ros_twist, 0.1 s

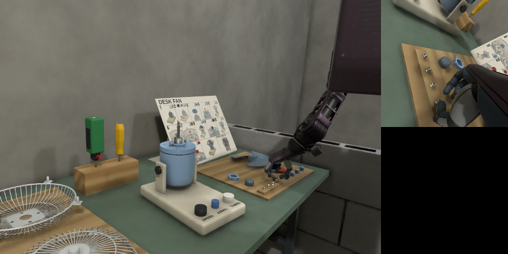R 297 -199 27, 4 -5 -100, 82 57 1, 6, tips 14 26 90, 15 53 91, 5 36 62, -8 34 55, -18 33 50. Base. Camera -21 635 363, 64 -74 -20, -75 -66 4

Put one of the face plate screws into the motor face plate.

twist: {linear: {x: 0.000, y: -0.002, z: -0.025}, angular: {x: 0.00, y: 0.00, z: 0.00}}
gripper: {position: 0.006}
thumb: {thumb_x: 0.000, thumb_y: 0.000, thumb_z: 0.000}
index: {index_x: 0.000, index_y: 0.000, index_z: 0.000}
middle: {middle_x: 0.000, middle_y: 0.000, middle_z: 0.000}
ring: {ring_x: 0.000, ring_y: 0.000, ring_z: 0.000}
little: {little_x: 0.000, little_y: 0.000, little_z: 0.000}
cmd_vel: {linear: {x: 0.000, y: 0.000}, angular: {z: 0.00}}
